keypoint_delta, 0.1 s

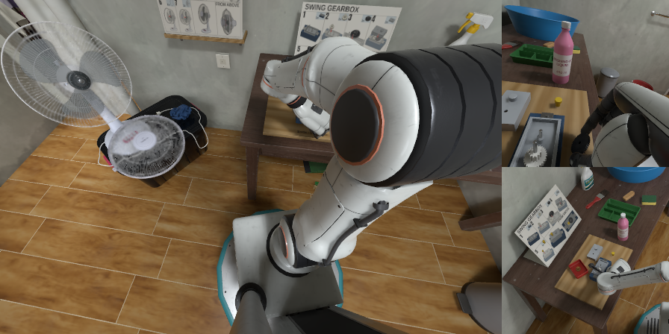R 264 529 500, 24 92 31, 88 -7 -48, 20, tips 21 37 176, 21 93 178, 9 64 89, -14 61 80, -31 59 73. Camera 1307, 0 86 51, 100 0 0

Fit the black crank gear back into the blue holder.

R482497510512504477487503495t500509498i501492498m500500500r500501500l501500500
